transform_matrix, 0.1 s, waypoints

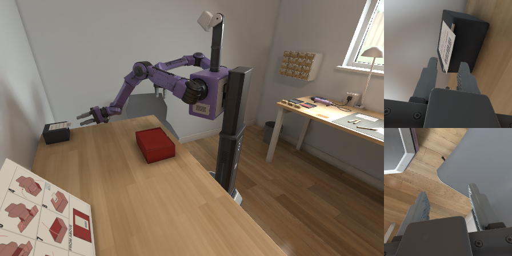R 499 -43 128, 0 0 -100, 100 9 0, 60. L 667 513 89, 52 83 -21, -11 -18 -98, 32. Base. Camera -397 1079 579, 43 -78 -45, -87 -49 3
right matrix: -0.095 0.995 0.001 0.499 0.995 0.095 0.000 -0.043 0.000 0.001 -1.000 0.128; gripper: 0.060
left matrix: 0.846 -0.112 0.522 0.667 -0.534 -0.181 0.826 0.513 0.002 -0.977 -0.213 0.089; gripper: 0.032
base: 0.000 0.000 0.000

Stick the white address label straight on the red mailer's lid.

right matrix: -0.101 0.995 0.001 0.499 0.995 0.101 0.001 -0.042 0.001 0.001 -1.000 0.127
left matrix: 0.846 -0.112 0.522 0.683 -0.534 -0.183 0.826 0.540 0.003 -0.977 -0.214 0.081
